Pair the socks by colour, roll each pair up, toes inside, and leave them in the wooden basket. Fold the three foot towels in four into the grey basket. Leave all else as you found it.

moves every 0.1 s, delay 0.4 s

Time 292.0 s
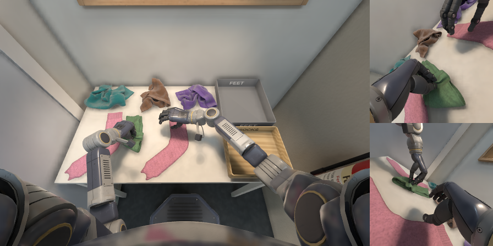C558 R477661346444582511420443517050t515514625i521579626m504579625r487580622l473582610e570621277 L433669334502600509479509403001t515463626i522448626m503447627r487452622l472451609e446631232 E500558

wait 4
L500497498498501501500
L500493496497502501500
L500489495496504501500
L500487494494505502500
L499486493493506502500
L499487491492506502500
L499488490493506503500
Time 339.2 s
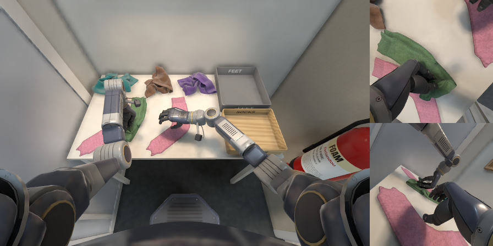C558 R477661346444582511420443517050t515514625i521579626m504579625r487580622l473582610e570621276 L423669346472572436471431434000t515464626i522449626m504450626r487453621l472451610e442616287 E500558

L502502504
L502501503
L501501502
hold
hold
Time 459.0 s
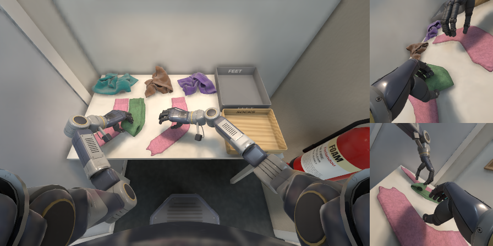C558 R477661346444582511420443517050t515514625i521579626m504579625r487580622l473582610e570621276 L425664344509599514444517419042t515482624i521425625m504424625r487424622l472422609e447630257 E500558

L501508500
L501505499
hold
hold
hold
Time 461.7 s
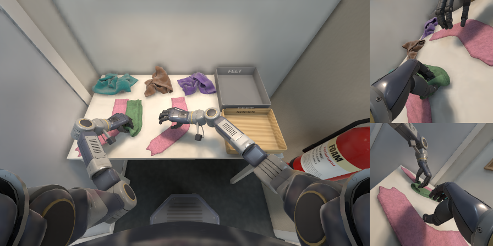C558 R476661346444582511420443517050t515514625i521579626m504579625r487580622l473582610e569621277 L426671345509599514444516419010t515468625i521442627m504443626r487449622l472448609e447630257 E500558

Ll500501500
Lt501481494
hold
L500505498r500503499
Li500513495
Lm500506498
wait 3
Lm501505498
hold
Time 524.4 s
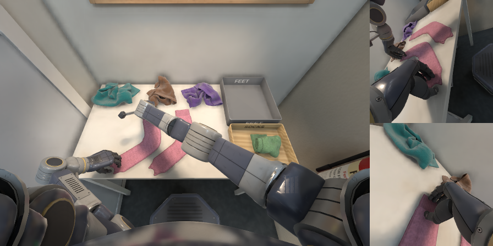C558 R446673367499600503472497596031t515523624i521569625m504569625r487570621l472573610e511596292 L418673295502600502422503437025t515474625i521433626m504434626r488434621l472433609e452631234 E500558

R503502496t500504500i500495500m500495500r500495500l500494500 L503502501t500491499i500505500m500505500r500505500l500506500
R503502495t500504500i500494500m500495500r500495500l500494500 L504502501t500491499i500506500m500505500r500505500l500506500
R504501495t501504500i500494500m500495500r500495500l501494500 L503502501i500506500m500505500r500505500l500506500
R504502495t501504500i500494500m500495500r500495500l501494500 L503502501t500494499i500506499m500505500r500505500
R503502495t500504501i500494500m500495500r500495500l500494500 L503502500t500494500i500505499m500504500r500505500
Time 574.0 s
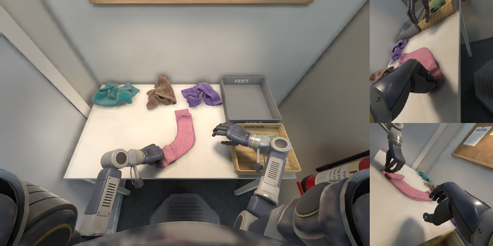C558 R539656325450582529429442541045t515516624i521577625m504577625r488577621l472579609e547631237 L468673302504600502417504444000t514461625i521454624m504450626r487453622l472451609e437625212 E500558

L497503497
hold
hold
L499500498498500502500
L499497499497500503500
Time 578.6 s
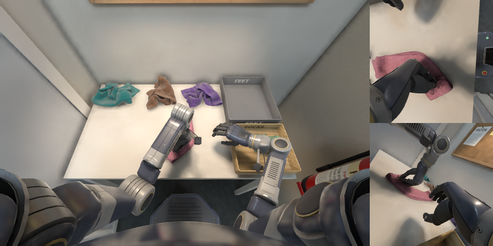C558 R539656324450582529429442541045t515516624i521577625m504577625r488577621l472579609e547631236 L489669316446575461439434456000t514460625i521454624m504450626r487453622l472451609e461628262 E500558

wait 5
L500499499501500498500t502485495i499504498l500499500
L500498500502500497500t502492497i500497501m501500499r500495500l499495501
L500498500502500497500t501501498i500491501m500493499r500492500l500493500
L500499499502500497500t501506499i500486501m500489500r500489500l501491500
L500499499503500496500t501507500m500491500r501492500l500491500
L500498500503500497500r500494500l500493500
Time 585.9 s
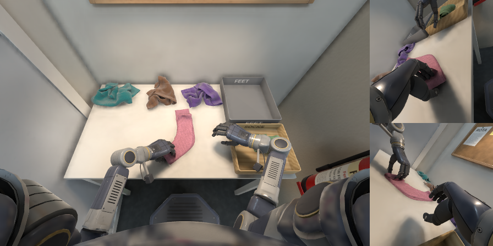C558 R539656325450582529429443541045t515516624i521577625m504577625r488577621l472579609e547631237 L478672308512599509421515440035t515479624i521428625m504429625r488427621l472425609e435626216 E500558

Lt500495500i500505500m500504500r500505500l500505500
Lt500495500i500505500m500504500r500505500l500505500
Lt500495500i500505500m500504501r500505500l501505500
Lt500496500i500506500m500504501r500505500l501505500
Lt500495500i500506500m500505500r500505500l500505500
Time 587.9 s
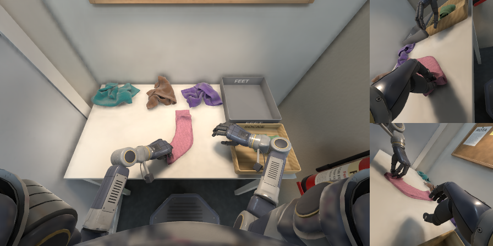C558 R539656325450582529429443541045t515516624i521577625m504577625r488577621l472579609e547631237 L478671309512599509421515440002t515462626i521445627m504444626r487451622l472451609e435626216 E500558

hold
hold
L499504498
hold
hold
hold
L500504499
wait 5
L500501498498500502500
L500498499497500504500
L501495500496501506500
L501491500494501507500
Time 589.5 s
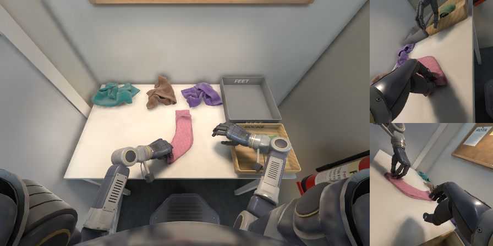C558 R539656325450582529429443541045t515516624i521577625m504577625r488577621l472579609e547631237 L478672309512599509421514440002t515462626i522445627m504444626r487452622l472451609e436626216 E500558

L502488500494500508500
L502488501493500509500
L503489501492499510500r500501500
L504490502492499511500
L504490503492499512500
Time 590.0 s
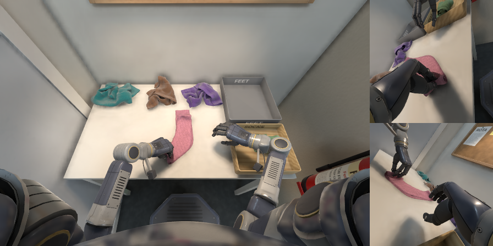C558 R539656325450582529429443541045t515516624i521577625m504577625r488577621l472579609e547631237 L478670309505600503420506440002t515462626i522445627m504444626r487452621l472451609e437628220 E500558

L504491503491499512500
L504493503491499511500
L505494503491499511500
L505496503491498511500
L504499503491498511500
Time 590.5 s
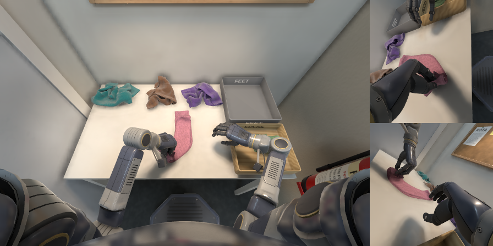C558 R539656324450582529429443541045t515516624i521577625m504577625r488577621l472579609e547631237 L479664309484598488422480440002t515462626i522445627m504444626r487453621l472451609e443631233 E500558

L504500503491499511500
L504500503491499511500
L504500503492499511500
L503500503493499510500
L503500502494499507500
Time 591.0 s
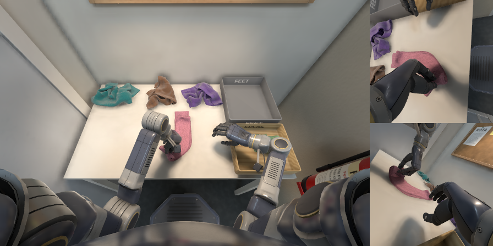C558 R539656324450582529429443541045t515516624i521577625m504577625r488577621l472579609e547631237 L481661311465589470431454444002t515462626i522445627m504445626r487453621l472451609e452631248 E500558

L502500500496499505500
L500500500498500503500
hold
hold
hold
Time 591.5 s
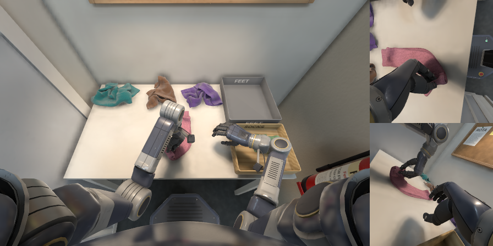C558 R539656324450582529429443541045t515516624i521577625m504577625r488577621l472579609e547631236 L482661312450575457443434451002t515462626i522446627m504445626r487453621l472451609e459629259 E500558

hold
L499502499
L499504498499500501500
L499506498498500502500
L499507498498500502500
L499508499499500502500
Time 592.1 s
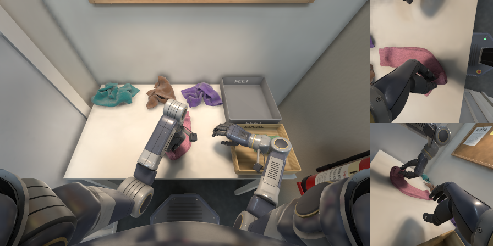C558 R539656324450582529429442541045t515516624i521577625m504577625r488577621l472579609e547631237 L482661312448573455445432452002t515462626i522446627m504445626r487453621l472451609e460628260 E500558

L499508499499500502500
L501508500499500502500
L502508501499500501500
L503506502499499500500
L504503503500498500500
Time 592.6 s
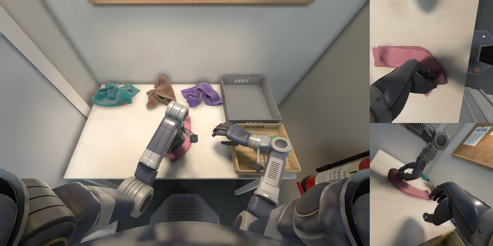C558 R539656324450582529429442541045t515516624i521577625m504577625r488577621l472579609e547631236 L482665312446570453447428454002t515462626i522446627m504445626r487453621l472451609e460628261 E500558

L505501504500498500500
L507500505500497500500
L507501506500497500500
L506500506501497500500
L506500505501497499500
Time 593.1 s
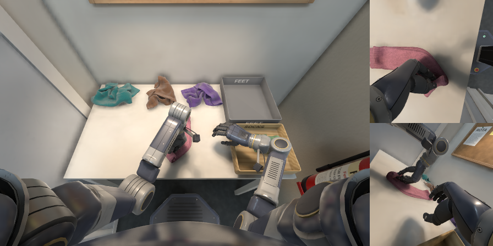C558 R539656324450582529429443541045t515516624i521577625m504577625r488577621l472579609e547631236 L483668313446568451449427455001t515462626i522446627m504445626r487453621l472451609e461627262 E500558

L506501505501498498500
L505501505502498498500
L504501504502498499500
L504501503501498500500
L503501502
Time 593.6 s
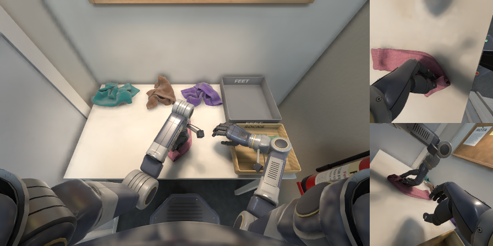C558 R539656324450582529429442541045t515516624i521577625m504577625r488577621l472579609e547631236 L488668317449569448451427452001t514462625i522446627m504444626r487453621l472451609e464626266 E500558

L501500500500499499500
hold
hold
hold
hold
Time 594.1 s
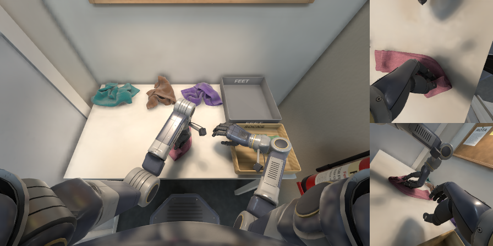C558 R539656324450582529429442541045t515516624i521577625m504577625r488577621l472579609e547631236 L490669319451570448452429449001t514462625i522446627m504444626r487453621l472451609e465625267 E500558

L500499500501500500500t502482494i498510496m500504498r500499500l500499500
L501498501t501492497i499503498m500500499r500493501l499495500
L501498501501499499500t501503498i500492500m500495499r500487501l499485501
L501498501501499498500t501507499i500493499m500494500r500490500l500488500
L500498501502499499500t501508500i500494499m500494500r501492499
Lt500506500m500497500r500495500l501496499
L501499500501500499500t500502500i500499500
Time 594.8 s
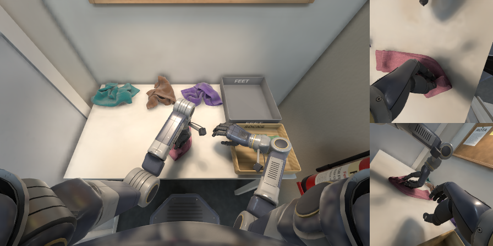C558 R539656324450582529429442541045t515516624i521577625m504577625r488577621l472579609e547631236 L490669319452571448452430448002t514461625i521445627m504444626r487451622l472449609e465625267 E500558

hold
Lm500501500
L499500499
hold
hold
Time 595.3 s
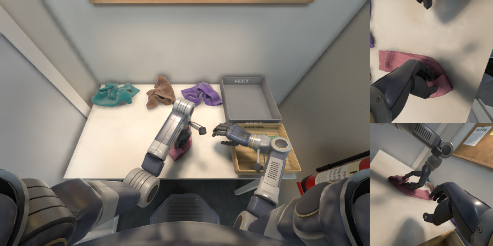C558 R539656324450582529429442541045t515516624i521577625m504577625r488577621l472579609e547631236 L491668320454573449451432446017t515469624i521437625m504437625r487438622l472435609e465625267 E500558

L501499501t500504500i500495500m500495500r500495500l500495500
L503499503501500499500
L505499505503500498500t500504500
L506499506504500497500i500499500
L507496507505500495500
L507493507507500493500
L504490503508500493500
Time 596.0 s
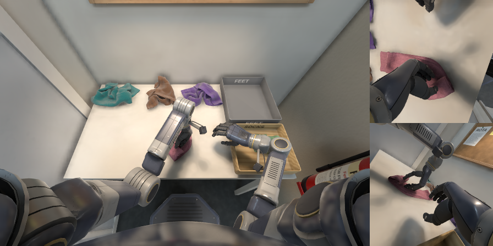C558 R539656324450582529429442541045t515516624i521577625m504577625r488577621l472579609e547631236 L492668321455574450450433445024t515473624i521433626m504434625r487433622l472431609e465625267 E500558

L500487500509500492500
L498486498509500491500
L498485498509500491500
L498486498509500491500
L498488498510500491500
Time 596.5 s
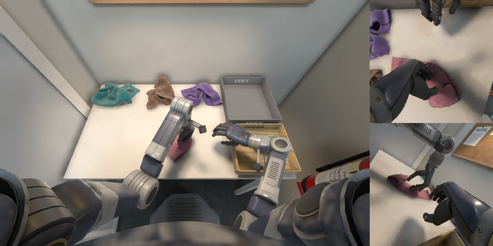C558 R539656324450582529429442541045t515516624i521577625m504577625r488577621l472579609e547631236 L495666325463583459444444438026t515474624i521432626m504433625r487432622l472430609e464626265 E500558

L496491496510500491500
L495492494510500491500
L493493492510499491500
L491494490510500490500
L489495488511500490500
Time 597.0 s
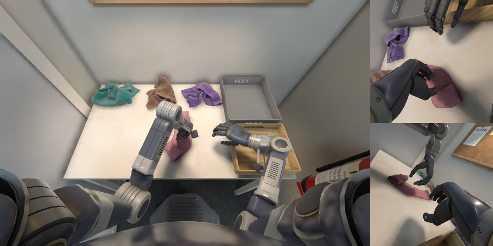C558 R539656324450582529429442541045t515516624i521577625m504577625r488577621l472579609e547631236 L495658325479595477436469430026t515474624i521432626m504433625r487432622l472430609e458629257 E500558

L488495487511500491500
L488496486509500491500
L488498487508500492500
L490499489507500494500
L493499491505500495500
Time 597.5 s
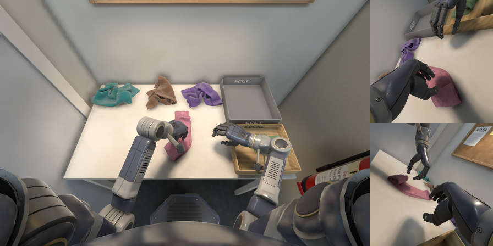C558 R539656324450582529429442541045t515516624i521577625m504577625r488577621l472579609e547631237 L492655321497600497433496426026t515474624i521432626m504433625r487432622l472430609e447632241 E500558

L496500495503500497500
hold
hold
L498501497500501500500t500504500i500496500m500496500r500496500l501496500
L496503495500503500500t500506500i500494500m500494500r500494500l501494500
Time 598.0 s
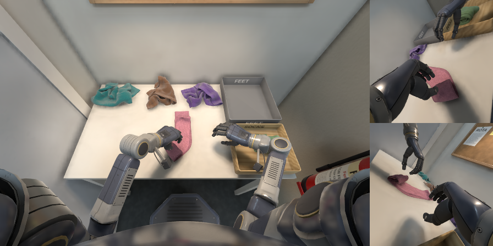C558 R539656325450582529429443541045t515516624i521577625m504577625r488577621l472579609e547631237 L487654316510599510434514427026t515474624i521432626m504433625r487432622l472430609e437629225 E500558

L493506493501504500500l500495500
L492508492501505499500m500497500
L492509491501507499500e492496492
L493510492501507499500
L495511494501507499500
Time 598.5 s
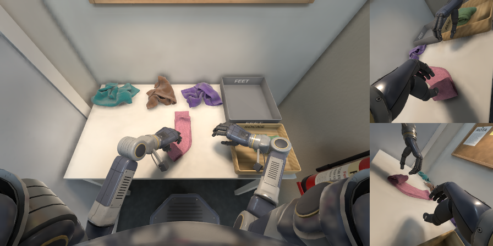C558 R539656324450582529429443541045t515516624i521577625m504577625r488577621l472579609e547631237 L486655315510599510432514428032t515477624i521429626m504429625r487429622l473426609e436628223 E500558

L497511497501506499500
L499511498
L499512498499501500500
L500513499
L500513500500500501500
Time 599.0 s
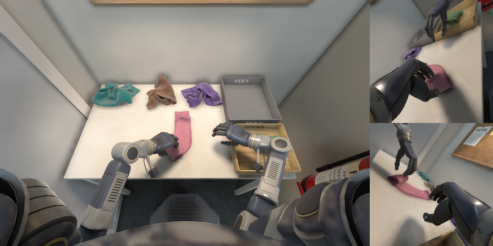C558 R539656325450582529429443541045t515516624i521577625m504577625r488577621l472579609e547631237 L483660312513599511424517437038t515480624i521427626m504427625r487426622l472424609e433627219 E500558

L501513500
L501512499
L501509499
L501507500
hold
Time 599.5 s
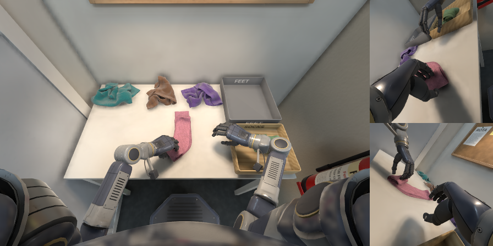C558 R539656325450582529429443541045t515516624i521577625m504577625r488577621l472579609e547631237 L482667311513599510422516439038t515480624i521427626m504427625r487426622l472424609e433627219 E500558

L500502499
L500502499499500501500
Lr501499499
Lm500499501
hold
hold
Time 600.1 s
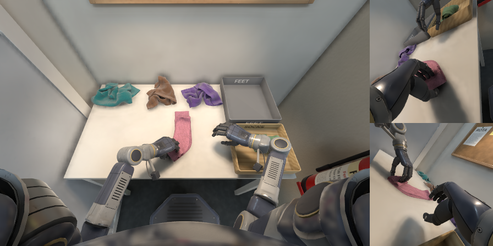C558 R539656325450582529429443541045t515516624i521577625m504577625r488577621l472579609e547631237 L483672312513599510422517439037t515480624i521427625m504427625r487427622l472424609e433627219 E500558

Li499499500r500499501
Lm500498501
Lr499500501
Li500499500
Lt500495500i500504500m500505500r500505500l500506500
Lr500506500
Lt500495500i500504500m500505500r500506500l500505500
Lt500496500i500505500m500505500r500506500l500505500
Lt500496500i500505500m500505500r500506500l500505500
Lt500496500i500505500m500505500r500506500l500505500
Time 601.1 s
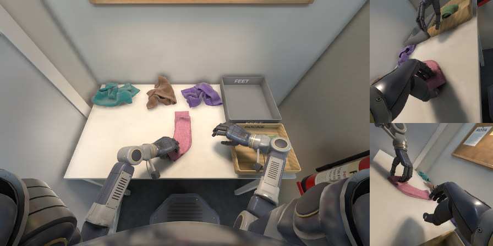C558 R539656325450582529429443541045t515516624i521577625m504577625r488577621l472579609e547631237 L483672312513599510422516439036t515479624i521428625m504428625r487427622l472426609e433627220 E500558

Lt500496500i500506500m500505500r500506500l501505500
Lt500496500i500506500m500505500r500506499l501505500
Lt500496500i500507500m500506500r500506499l500505500
Lt500495500i500507500m500506500r500506500l500505500
Lt500495500i500508499m500506500r500505500l500505500
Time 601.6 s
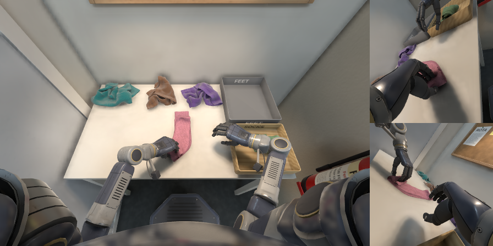C558 R539656325450582529429442541045t515516624i521577625m504577625r488577621l472579609e547631237 L483672312513599510422516439024t515472624i521433626m504434625r487435622l472434609e433627220 E500558

L498503498t500494500i500509499m500506500r500505500l500505500
Lt500493499i500509499m500507499r500506500l500505500
Lt500492499m500507499r500506500l500505500
Lt500493498i500506498m500503498l500504500
Lt501487496i500509497m501505498r501504499l500504500
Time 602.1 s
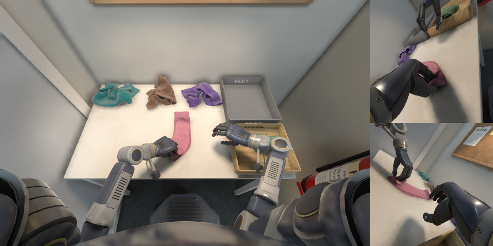C558 R539656325450582529429442541045t515516624i521577625m504577625r488577621l472579609e547631237 L483671312513599510422516439011t515467625i521440627m504441626r487445622l472443609e433627220 E500558

Lt501481494i499512496m501506497
Lt501480494
hold
Lm500507497
Li499513495
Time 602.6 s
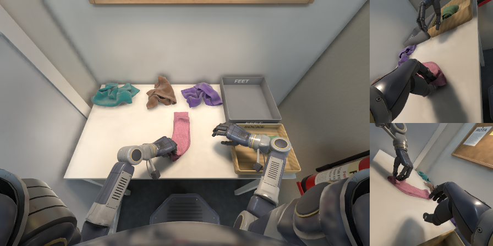C558 R539656325450582529429442541045t515516624i521577625m504577625r488577621l472579609e547631237 L483671312513599510422516439006t515466625i521444627m504445626r487450623l472450609e433627220 E500558

hold
hold
L499503498
hold
hold
L499503499
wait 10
L500501499498498502500
L501497499496497504500
L502494500494495506500
L504490501493493507500r500502499
